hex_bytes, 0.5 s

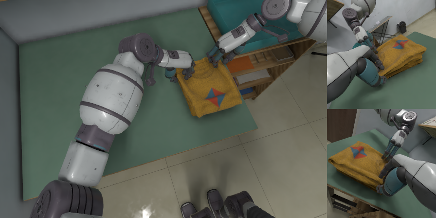R 248 651 478, -8 100 -3, -96 -8 -28, 25, tips 21 35 153, 30 81 155, 6 80 155. L 80 654 406, 16 99 5, -93 17 -34, 24, tips 22 -35 154, 30 -80 155, 6 -80 155. Base. Camera 721, 2 93 38, 100 -2 0

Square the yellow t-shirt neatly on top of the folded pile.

800800800800800800E5080183E8007FE7957FF7F77A37FE800800800800800800E997FB78E80680086A80480085F802800800800
